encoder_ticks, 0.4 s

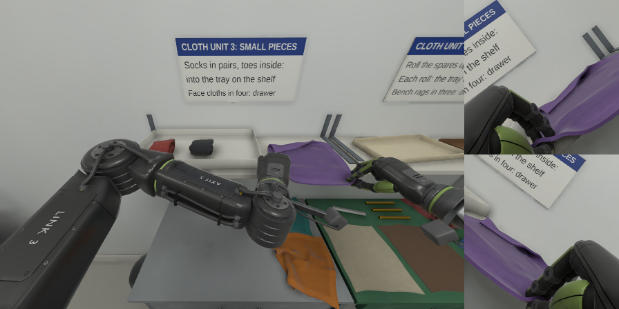R joints 87 106 -82 135 51 -19 44, 444 -338 1174, 64 18 -74, 72 20 67, 0, tips 16 37 126, 24 48 125, 5 51 127, -10 43 56, -22 42 51. L joints 100 4 -93 116 19 -94 98, 467 -134 1172, 64 -19 -75, -72 21 -67, 0, tips 16 -41 123, 23 -57 125, 6 -55 123, -10 -43 56, -22 -42 51. Torso joints 471. Base. Head 0 32. Camera 122 -3 1460, 84 0 -54, 0 -100 0
3036,3255,1116,3580,2623,1835,2553,0,16,37,126,24,48,125,5,51,127,-10,43,56,-22,42,51,3182,2089,990,3373,2265,973,3158,0,16,-41,123,23,-57,125,6,-55,123,-10,-43,56,-22,-42,51,471,0,0,2048,2048,2412

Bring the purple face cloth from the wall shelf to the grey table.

3036,3258,1117,3582,2624,1836,2552,0,17,56,119,21,40,122,5,40,122,-10,43,56,-22,42,50,3183,2087,990,3376,2266,970,3158,0,17,-49,119,22,-49,123,5,-52,122,-10,-43,56,-21,-41,51,470,-87,1,2049,2048,2413
